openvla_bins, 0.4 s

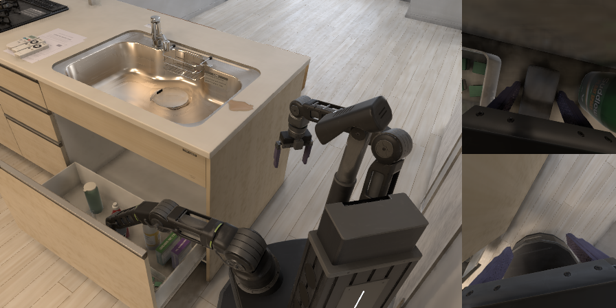R 236 32 1452, -4 76 65, 97 -12 20, 110. L -499 490 1633, -12 82 55, -85 -38 38, 76. Camera 1641, 4 -76 -65

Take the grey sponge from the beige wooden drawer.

128 128 128 128 128 128 255 128 128 128 128 128 127 83
